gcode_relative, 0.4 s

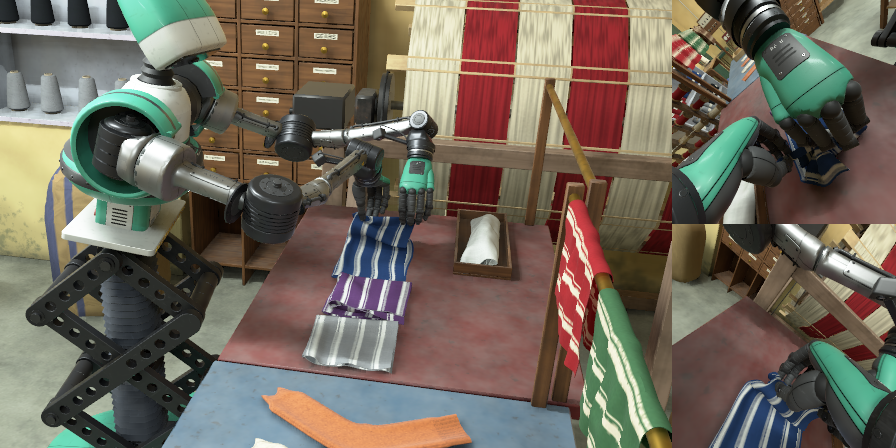R 492 112 883, 2 8 -100, 15 99 9, 1, tips 16 42 122, 21 57 124, 4 58 124, -12 54 122, -28 56 110. L 592 102 885, -1 0 -100, 14 99 0, 0, tips 16 -42 122, 21 -56 125, 4 -58 124, -12 -54 122, -28 -55 109. Base. Camera 478 -1451 1513, -3 92 -39, 100 4 3

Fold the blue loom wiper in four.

T1 G91 G1 X-8.5 Y-47.3 Z-5.8 A1.8 B-0.3 C-0.1 S0.0
T2 G91 G1 X-8.5 Y-48.6 Z-5.6 A3.4 B-0.7 C-0.1 S0.5
